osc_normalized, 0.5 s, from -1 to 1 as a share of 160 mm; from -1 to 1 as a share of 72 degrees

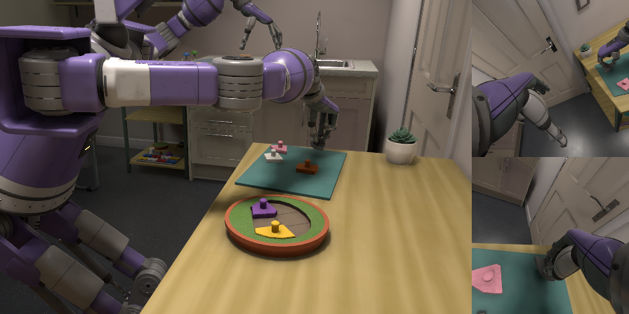R 599 217 55, 0 0 -100, 73 69 0, 6, tips 15 36 124, 23 58 125, 6 57 125, -10 40 63. L 426 499 278, 0 0 -100, -100 0 0, 96, tips 15 12 123, 21 -106 124, 4 -106 125, -13 -107 122. Base. Camera 441 -824 381, -7 93 -35, 100 7 1

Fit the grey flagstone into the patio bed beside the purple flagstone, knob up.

[-0.131, -0.412, 0.237, 0.000, 0.003, -0.337, 1.00, 0.000, 0.000, 0.000, 0.000, 0.000, 0.000, 0.000, 0.000, 0.000, 0.000, 0.000, 0.000, 0.000, 0.000, 0.000, 0.000, 0.000, 0.000, -1.00, 0.000, 0.000, 0.000, 0.000, 0.000, 0.000, 0.000, 0.000, 0.000, 0.000, 0.000, 0.000, 0.000, 0.000, 0.000]
